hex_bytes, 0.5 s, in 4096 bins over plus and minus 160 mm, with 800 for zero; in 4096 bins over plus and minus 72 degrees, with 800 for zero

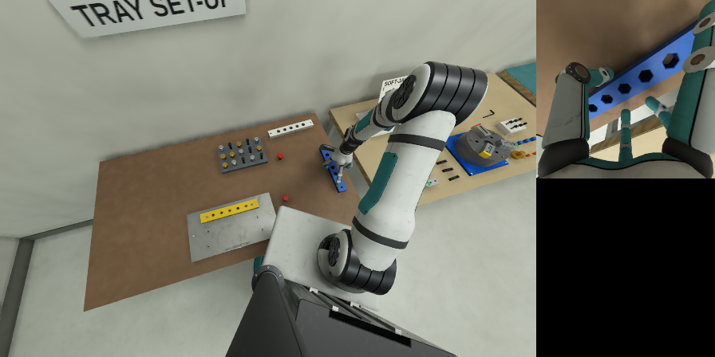R 352 836 452, 0 100 -1, 97 0 25, 68, tips 0 -42 147, 113 -37 129, 25 35 147, -25 35 147, -113 -37 129. Base. Head 18 66. Camera 876, 0 91 41, 100 0 0

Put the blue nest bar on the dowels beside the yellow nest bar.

7FE7FE8C37FE80780EA9280086C7FD8008008007C87AF80183A7AD801800800800800800800800800
